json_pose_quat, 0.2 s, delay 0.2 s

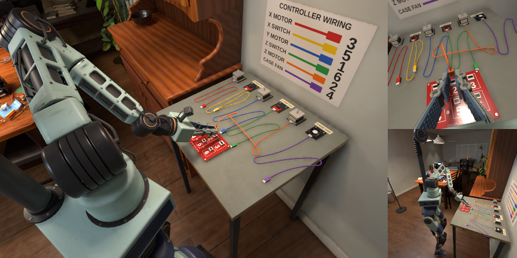R 431 4 886, 71 -35 -61, -45 -89 0, 14. Base. Camera -27 -322 1507, 51 46 -73, 56 -82 -12
{"arm": {"position": [0.431, 0.004, 0.886], "rotation": [0.101, 0.872, -0.208, 0.431], "gripper": 0.014}, "base": [0.000, 0.000, 0.000]}

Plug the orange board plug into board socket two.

{"arm": {"position": [0.425, 0.004, 0.873], "rotation": [0.104, 0.857, -0.201, 0.463], "gripper": 0.000}}
